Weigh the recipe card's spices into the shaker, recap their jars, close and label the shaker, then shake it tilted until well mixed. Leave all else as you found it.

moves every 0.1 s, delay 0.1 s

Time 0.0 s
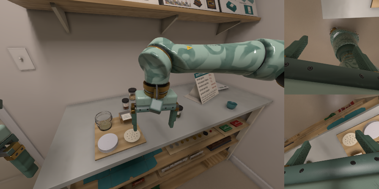C528 R513563314500600500401500489110e584510300 L427567280500600499599500510110e371518235

hold
R500496499 L500496499
R500488498e500489496 L500489498e499496500
R501480498501500500500e499479493 L500480498501500500500e500489500
R501474498e499474491 L500474498e501482499
R500473499e498475491 L500473498e502481500
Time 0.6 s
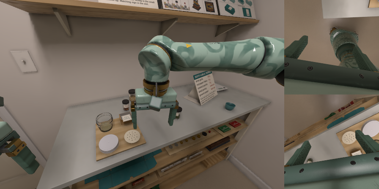C528 R513562317500600501401501489110e583509300 L426565283500600500599500510110e370521238

R500476501e498477493 L500477500e502482500
R500481501e498479494 L500481501e501483501
R500486500e498482495 L500486501e501485501
R500494500e499490498 L500494500499500500500e501493502
R500500501499500500500 L500499500e500500502
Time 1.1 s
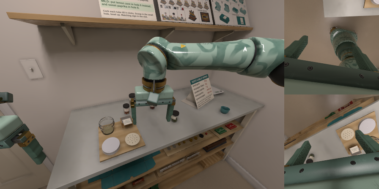C528 R513564322500600500401500489110e582510302 L426567288500600499599500510110e370523243

hold
hold
hold
R493503483493500504485 L505503513501495500500
R485507467484500508500 L509509529501490500500
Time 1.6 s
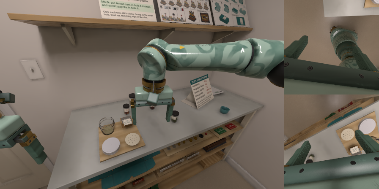C528 R512564321500600498401500489110e581510302 L426567288501600499599500511110e371523243

R480509453475501511500 L514513542500487500500
R476506443469501513500 L516514548500485500500
R476499439466502513500 L516515550501484500500
R479491440465503512500 L516515551501483500500
R483482444464503511500 L517516552501483500500
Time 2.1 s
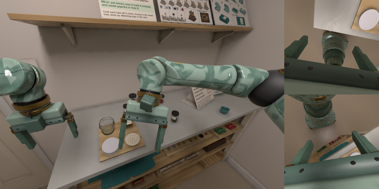C528 R501566294480585452403476498095e582525307 L434574312500600498593500536110e379521260

R488475451463503509500 L517515551502483500500
R491468456462504507500e503537502 L517515551502483500500
R494463462463504505500 L516515551502484500500
R498458469462503503500 L516516552502483501500
R501457478462502501500 L517516551502483501500
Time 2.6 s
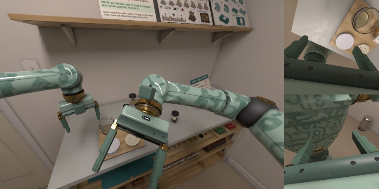C528 R495549270466530411408471525095e584548309 L444584342500600499576501565110e401523284

R503455486461502500500e503532496 L517516552501483500500
R505455492461501498500 L516515551501484500500
R507457500462499496500 L514513544502486500500
R508458506462497495500 L512511535502488500500
R508461512463496494500e504523492 L506506520502493501500
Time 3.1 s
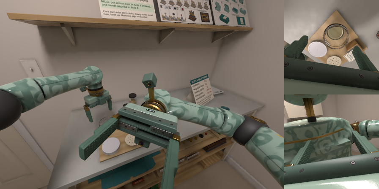C528 R497528267466475409407495537095e585560307 L451590364500600499557500582110e423531295

R509464518463494493500e506520492 L503502507
R509469523464493492500e506519492 L500499501
R508473527464491492500e506519492
R508478531464489492500e505517491
R508483533465487493500e506515491
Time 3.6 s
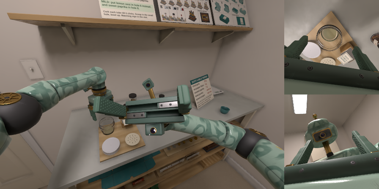C528 R502512278469429437405527517095e588571303 L452591368500600501554500584110e432535298

R508488534466486493500
R506492535467485493500
R505497536467483494500
R504501536468483495500
R503506536468481496500e508507494
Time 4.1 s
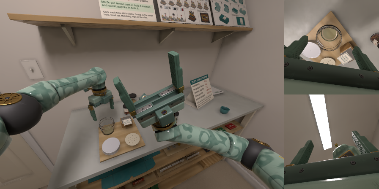C528 R506508299469406484412534466095e591579298 L452592368500600501554500584110e432535298

R502510534468480497500e508504495
R500514532468480498500e508504494
R499516530469479499500
R499518527471478501500
R498521525471478502500
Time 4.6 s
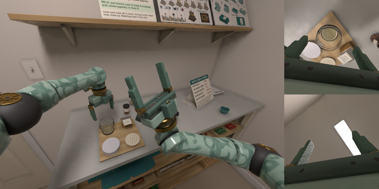C528 R506514315466408521432509427095e595580296 L452591368500600501554500584110e432535298

R496523522471478503500
R495523518472478505500
R495524515472477506500
R495523512473477508500e506497499
R494522509473477509500
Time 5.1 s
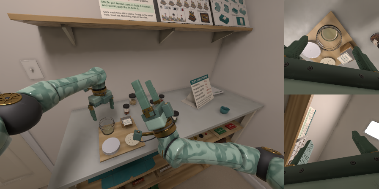C528 R503528326457425551473457414095e598581294 L452591368500600501554500584110e432535298

R493521507474476511500
R493518503475477513500
R493517501476477514500
R493515500476477515500
R494513499477478516500
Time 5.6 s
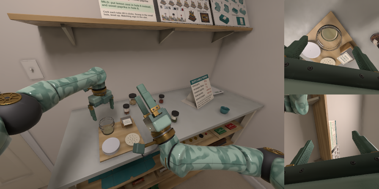C528 R500538328449440562521422441095e599581293 L452591368500600501554500584110e432535298

R495510498477479518500
R496508498477478519500
R497506498478479520500
R499505498479480520500
R501504499479481521500e502502497
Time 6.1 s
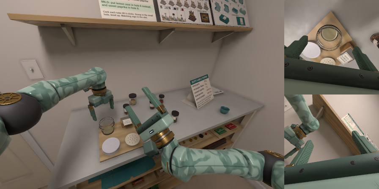C528 R498542327445446564560422486095e600583292 L452591368500600501554500584110e432535298

R503504501478482523500e502503497
R507505504478484524500
R512505507478485525500
R516506509478487526500
R517507510479488526500
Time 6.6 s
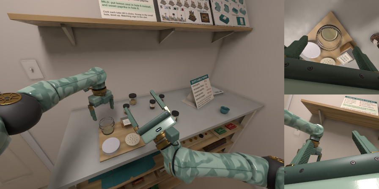C528 R503545330449449569586465538095e602586288 L452591368500600501554500584110e432535298

R516506510481489523500
R514505509484491519500
R508504505490495512500
R503501501
hold
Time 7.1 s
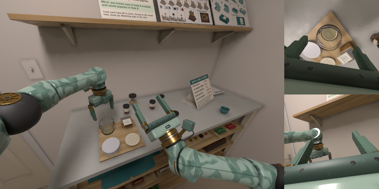C528 R508548334454451574585500553095e604588284 L452591368500600501554500584110e432535298

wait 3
L500499499
R500499499
hold
R500499499
hold
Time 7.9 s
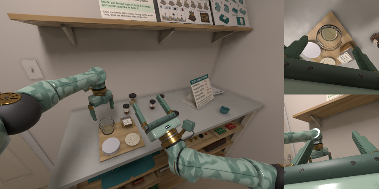C528 R508548334454451574585500553095e604588284 L452591368500600501554500584110e431535298

hold
L503506495
L506515491
L506523491
L505528492
L503526495
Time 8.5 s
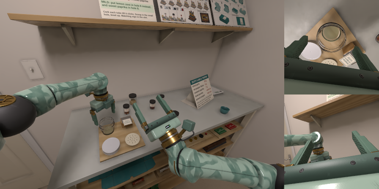C528 R508548334454451574585500553095e604588284 L455599365499600501554500584110e428536297

L501520498
L500511499
hold
hold
L500499500500500500460
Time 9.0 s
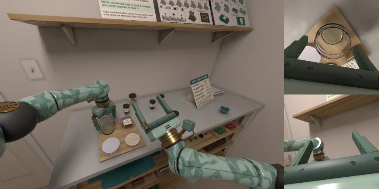C528 R508548334454451574585500553095e604588284 L455606364500600501554500584110e427540298

L500499500500500500460
L500500499500500500460
L500500499500500500460
L500500499500500500490
L500500499500500500490
L500500499500500500490
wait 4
R498507499496503498515 L501488499500501500500
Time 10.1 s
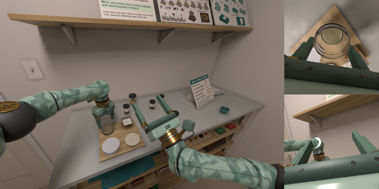C528 R508548334454451574585500553095e604588284 L455606364500600501554500584081e427540298

R496515499491507497500 L504476498500502500500
R494520498489509497500 L516467494500506500500
R494522498488510497500 L530467489500509499500e507478499
R495524499487510496500e476517499 L541471486500511499500e512478499
R495524499487510496500e475516499 L545476484500511500500
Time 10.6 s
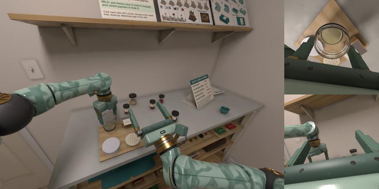C528 R506556333461465585591503542110e597594284 L462595361500600501561499580081e428533297

R494525498486511496500 L548480483500510500500
R494525498486511496500 L548481482500510500500
R494525497487510496500 L548483482499510499500
R495525497487510496500 L546484483499510499500
R495525497487510496500 L541486485500508499500
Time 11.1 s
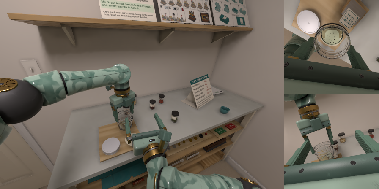C528 R503571333478492597597504522110e579606280 L488584351500600500576500565081e441525297

R495524497487510496500 L533488487500507500500
R495522496488510496500e470512489 L520492492
R496519497490508497500
R497511498494505498500
hold
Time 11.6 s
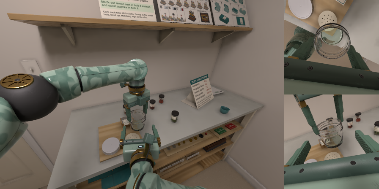C528 R500581332494512599600501506110e567611275 L500580347500600500581500559081e447524297

hold
hold
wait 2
R500499500
hold
hold
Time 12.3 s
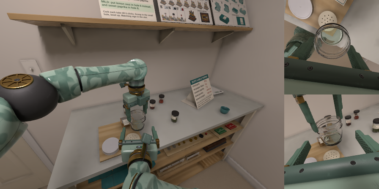C528 R500582331495514599600500505110e565611274 L500580347500600500581500559081e447524296

hold
B500498501
B500492504
B500482508
B500473512
B500465516
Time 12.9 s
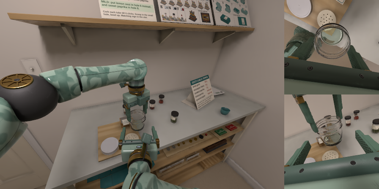C528 R500582331495514599600500505110e564611274 L500580347501600500581500559081e447524297

B500457520
B500451523
B501446525
B501443525
B501441526
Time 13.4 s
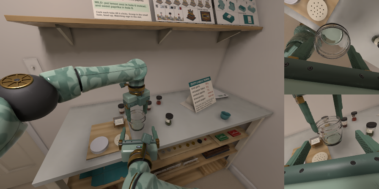C528 R500582332495514599600500505110e563611274 L500580347500600500581500559081e445524297

B501441527
B501442527
B500445525
B500450522
B500457519
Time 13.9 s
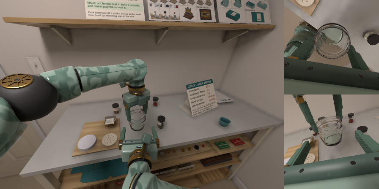C528 R500582331495514599600500505110e563611274 L500580347500600500581500559081e445524297

B500465516
B500473513
B500483508
B500492503
hold
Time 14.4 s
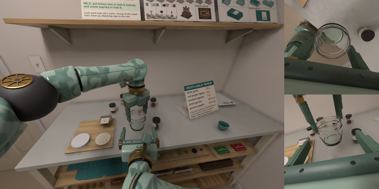C528 R500582331495514599600501505110e564611274 L499580347500600500581500559081e446524296

hold
hold
hold
hold
hold
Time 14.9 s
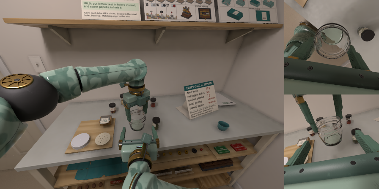C528 R500582331495514599600500505110e565611274 L500580347500600500581500559081e447524296

R499501510
R499503522
R499504530499499500500
R499505531
R498504530
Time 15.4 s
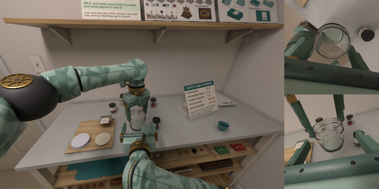C528 R500584341495515599600500505110e567608279 L500580347500600500581500559081e447524296

R499503525500499500500
R499502515
hold
hold
R500499499500499500460
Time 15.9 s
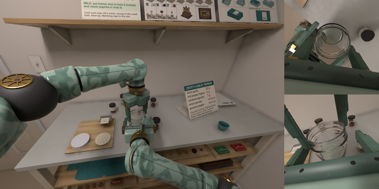C528 R499585350494515599600500506110e568605283 L500580347500600500581500559081e447524296

R500499499500499500460
R500499499500500500460
R503499500500501500490
R503499500500501500490
R503499500500501500490
hold
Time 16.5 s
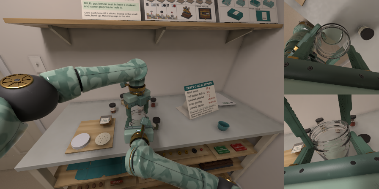C528 R499585350493515599600500507084e568604284 L501580346502600499581499559081e447524296

hold
hold
hold
hold
L500499499500500500500
hold
hold
hold
L500499499500500500500
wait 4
L500499499
hold
hold
hold
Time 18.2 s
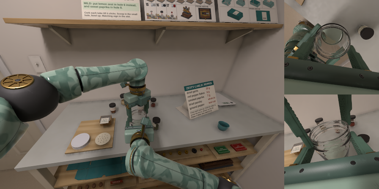C528 R499585350494515599600500507084e569604284 L501580346502600499581499558081e447524296

L499500499500500500529
L496500500500499501500
L495500500500499502500
hold
hold
hold
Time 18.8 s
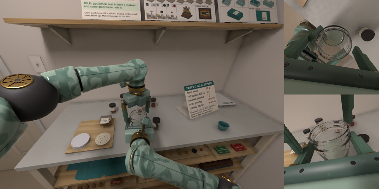C528 R500585350494516599600500506084e569604283 L500580347500600499581500559110e447524296

L500487500
L498474499
L491467494e490489498
L482469489e477487496
L469480483
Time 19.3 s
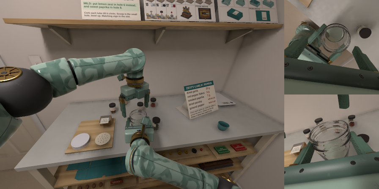C528 R499585350494515599600500506084e568605284 L496568345500600500581500559110e443519295

L460489477500500500500
L455494474
R501497500 L455496473
R506486502 L455497473
R512473504 L455496473
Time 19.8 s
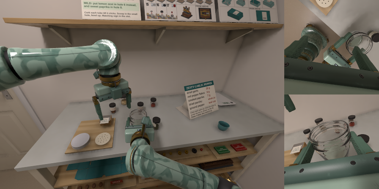C528 R500583350494515599600500506084e569604284 L474565332500600500581499559110e416514288

R517462505 L455496473
R519456506e507482517 L455496473
R518459506e506481517 L455497474
R515466506e504483515 L454497473
R508480503 L454497473
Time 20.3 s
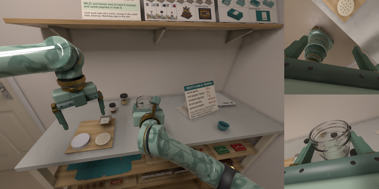C528 R508565353494516599600500507084e571598291 L452563321501600500581499559110e397513277

L456496474
L462497477
L470498481
L483499489
L494500496
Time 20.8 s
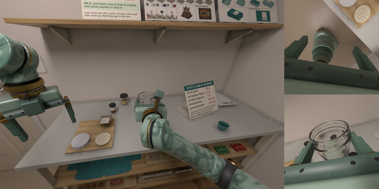C528 R510562354494515599600500506084e572595293 L433561310501600500581499559110e381516260

hold
hold
hold
B501498499
B503495498
B506491497
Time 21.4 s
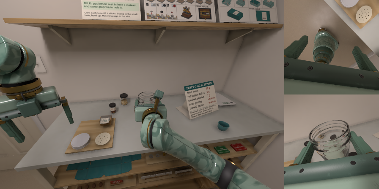C528 R510562354494515599600500506084e573595293 L432562309501600499581500559110e381516260

B508486495
B510482494
B512479492
B515476491
R501499500 B517472490
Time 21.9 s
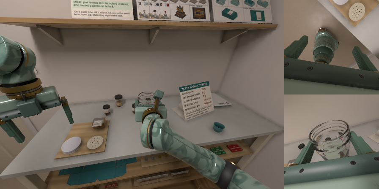C528 R510562354494515599600500506084e572595293 L432562309500600499581500559110e381516259

B518469489
B520466487
B522463486
B523460486
B524458485
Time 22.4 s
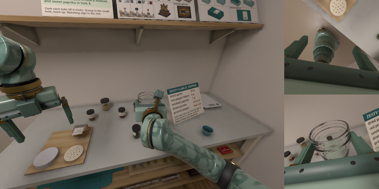C528 R510561354494515599600500506084e572595293 L432562309500600499581500559110e381516259

B526456484
B526455484
B527453483
B527453483
B528452482
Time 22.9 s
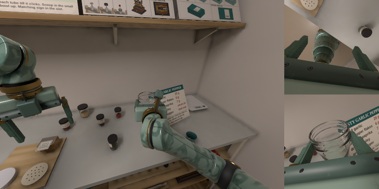C528 R510562354494516599600500506084e572595293 L432562309500600499581500559110e380516259

B528452482
B528452483
B527453484
B527453483
B526456483
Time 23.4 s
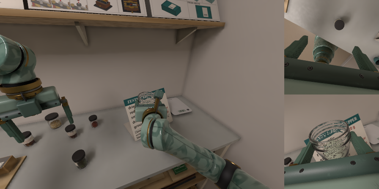C528 R510561354494515599600500506084e572595293 L432562309500600499581500559110e381516259

B525458484
B524458485
B523460486
B521464487
B520466488
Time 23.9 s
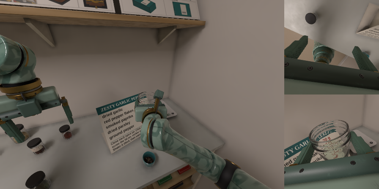C528 R510562354494515599600500506084e574595294 L432561309500600499581500559110e382516261

B518469489
B517472490
B514476491
B512479492
B510483494
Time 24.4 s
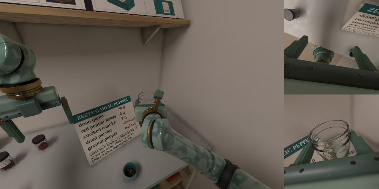C528 R510562354494516599600500506084e572595292 L432562309500600499581500559110e380516259

B508488496
B505492497
B503495498
hold
hold
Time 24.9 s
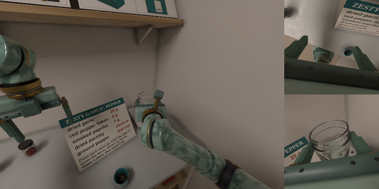C528 R510562354494515599600500506084e572595293 L432562309500600499581500559110e381516259

hold
R499506514500497500500 L500500499500523500500
R499514529500494500500 L500499499500545500500
R498521541500492500500 L500500500500556501500
R497523544501491500500 L500500500500555501500
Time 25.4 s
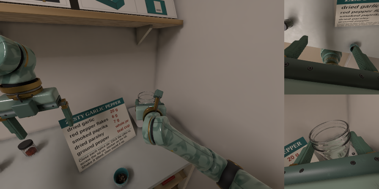C528 R509565362489516598599500511084e575596292 L432561309500600499598500521110e380520261

R497527545501491500500 L500500499500555501500
R497530544500492500500 L500499499500556501500
R497533543500494500500 L500500500500556501500e500516508
R496535540500496501500 L500500500499555501500
R496537537 L500500500499555500500
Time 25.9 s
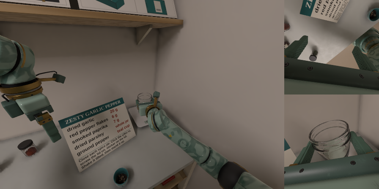C528 R508581386477515596597500524084e574596291 L432562309499600500568501427110e380528264

R496538535500499500500e488501500 L500499499500555500500e500504501
R496537531e478498504 L500500499500555501500e499500499
R497535525e485498501 L500499499500555501500e500499499
R497530514e480502498 L500499499500555500500e500501500
R499526505e484506494 L500500499500552500500e499502500
